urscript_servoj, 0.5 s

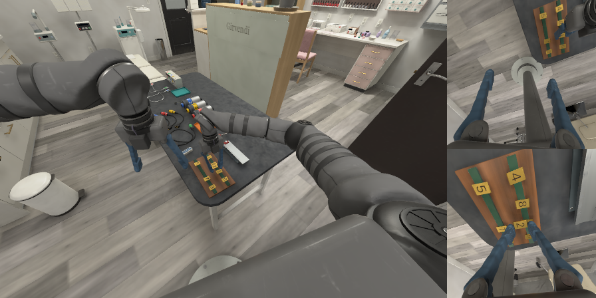R joints 68 27 -79 86 -141 120 7, 510 -126 54, -21 -3 -98, 16 -99 0, 31. L joints 107 30 -93 117 -108 106 -142, 411 64 281, 0 0 -100, -24 -97 0, 124. Camera 95 -26 646, 64 -22 -74, -32 -95 0
servoj([1.1885, 0.4729, -1.3842, 1.4976, -2.4573, 2.0927, 0.1262]) # right
rq_move(192) # right
servoj([1.8749, 0.5166, -1.6309, 2.0345, -1.8831, 1.8576, -2.4724]) # left
rq_move(0) # left

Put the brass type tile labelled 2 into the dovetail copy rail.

servoj([1.1885, 0.7559, -1.4126, 1.6857, -2.4120, 2.0480, -0.0158]) # right
rq_move(204) # right
servoj([1.8754, 0.5155, -1.6315, 2.0338, -1.8832, 1.8586, -2.4726]) # left
